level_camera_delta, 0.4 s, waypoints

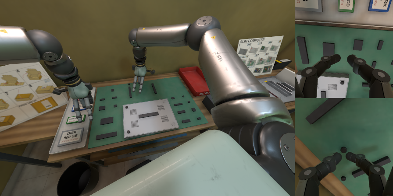R -40 481 548, 1 100 1, -29 1 -96, 7, tips 0 -13 145, 23 101 131, 0 11 147, -23 101 131. L -300 417 309, 1 100 0, -20 0 98, 11, tips 0 15 145, 23 -103 129, 0 -14 146, -23 -101 131. Base. Head -25 50. Camera 549, 0 77 64, 100 0 0

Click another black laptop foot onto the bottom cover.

R487508499501502500501t500500500i500502498m500500500r500502498 L490497506500499501501t500500500i500499499m500500500r500498498 B500500500 E501500
